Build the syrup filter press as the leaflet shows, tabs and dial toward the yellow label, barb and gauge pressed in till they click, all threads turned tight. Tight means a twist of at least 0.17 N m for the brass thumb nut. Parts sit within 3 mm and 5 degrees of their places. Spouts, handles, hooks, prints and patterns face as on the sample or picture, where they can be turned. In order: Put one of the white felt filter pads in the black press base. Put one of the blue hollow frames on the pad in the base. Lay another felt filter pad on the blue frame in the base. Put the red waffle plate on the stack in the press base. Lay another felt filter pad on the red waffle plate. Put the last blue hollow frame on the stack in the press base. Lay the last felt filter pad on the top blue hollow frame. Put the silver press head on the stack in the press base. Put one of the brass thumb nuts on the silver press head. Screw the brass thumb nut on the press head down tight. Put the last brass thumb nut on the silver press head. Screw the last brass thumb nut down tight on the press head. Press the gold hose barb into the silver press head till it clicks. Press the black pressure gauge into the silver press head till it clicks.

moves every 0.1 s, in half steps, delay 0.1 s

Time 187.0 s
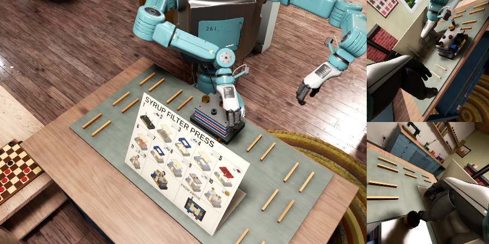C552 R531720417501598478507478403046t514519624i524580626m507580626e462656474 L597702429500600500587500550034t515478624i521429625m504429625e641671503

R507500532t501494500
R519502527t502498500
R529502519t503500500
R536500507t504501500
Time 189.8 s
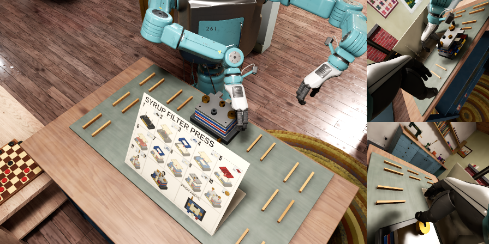C552 R539721417501598478508478403050t519515625i524580626m507580626e469658473 L597702429500600500587500550034t515478624i521429625m504429625e641671503

R460500502t495499499
R467502517t494496500
R477504525t495493500
R493504530t497492501
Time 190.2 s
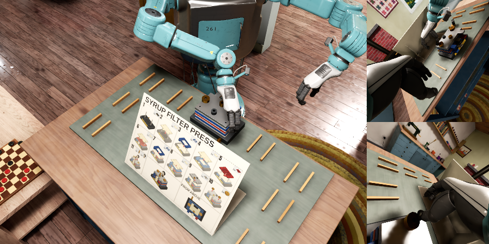C552 R532720417501598478507478403045t516520623i524580626m507580626e463656474 L597701429500600500587500550034t515478624i521429625m504429625e641671503

R503502528t499492501
R505500518t500493501
R504498508t502495500
Rt503497500
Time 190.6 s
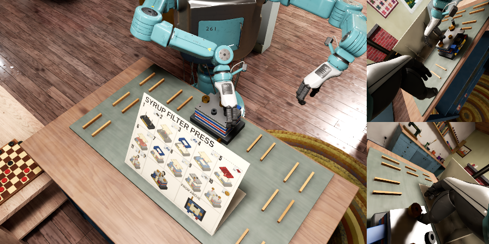C552 R531721422501598478508478403053t511513624i524580626m507580626e461656474 L597701429500600500587500550034t515478624i521429625m504429625e641671503

Rt504499500
Rt504500500
R508500504t505501500
R518500511t505502500
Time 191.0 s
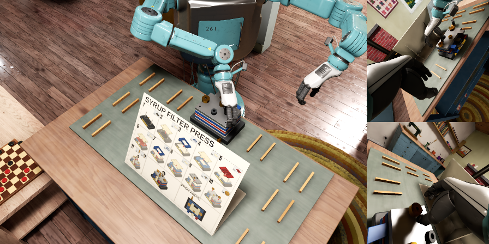C552 R531721422501598478508478403055t512510624i524580626m507580626e461656474 L597701429500600500587500550034t515478624i521429625m504429625e641671503

R528500513e524494499
R534500505t506504500
R534500493t505506500
R529500481t504507500
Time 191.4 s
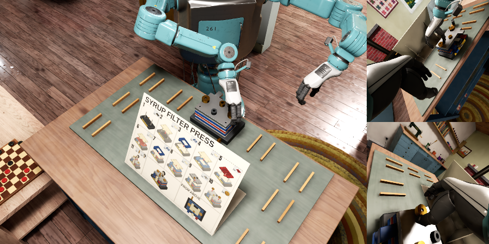C552 R536721424501598478508478403057t515508624i524580626m507580626e465655474 L597701429500600500587500550034t515478624i521429625m504429625e641671503

R517500473t502507500
R505500470t500506500
R491502470t499504500
R481502473t498502500
